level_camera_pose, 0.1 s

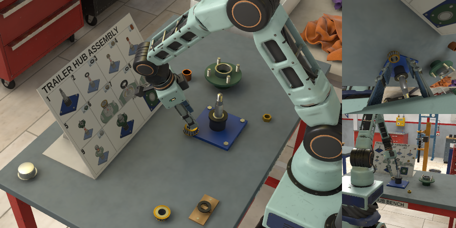R 56 1010 1081, 41 89 20, -23 -11 97, 49. Base. Camera 1076, 0 68 73, 100 0 0
R514753520541589520477489597049 B500500500

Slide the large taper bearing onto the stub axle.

R514753519528595513476494597060
